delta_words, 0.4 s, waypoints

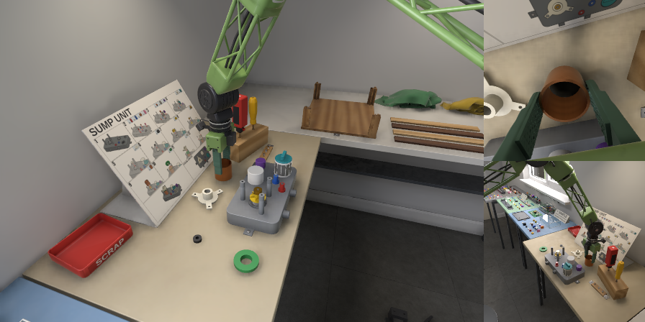R -71 506 767, 0 100 0, 34 0 94, 57. Camera 546, -1 53 85, 100 2 0

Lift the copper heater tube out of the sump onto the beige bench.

R down 3 tipaway 0 close 9
